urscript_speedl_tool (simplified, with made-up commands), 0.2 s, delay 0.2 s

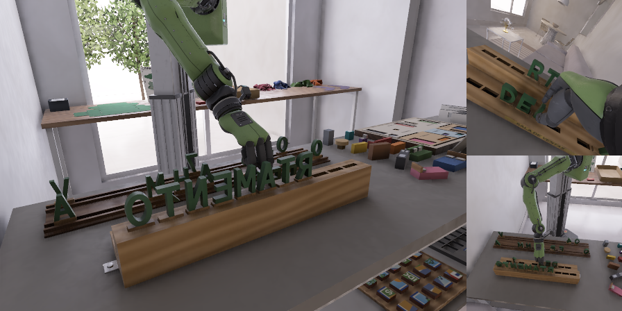R 50 237 582, 16 99 -1, 52 -9 -85, 15, tips 15 26 124, 15 67 125, 6 44 74, -10 40 66. Base. Camera 321, -1 32 95, 100 3 0

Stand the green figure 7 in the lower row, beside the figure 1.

speedl(in_tool([0.008, 0.005, -0.071, 0.00, 0.00, 0.00]), a=5)
rq_move(215)
set_thumb([0.000, 0.000, 0.000])
set_index([0.000, 0.000, 0.000])
set_middle([0.000, 0.000, 0.000])
set_ring([0.000, 0.000, 0.000])
set_base([0.000, 0.000, 0.00])
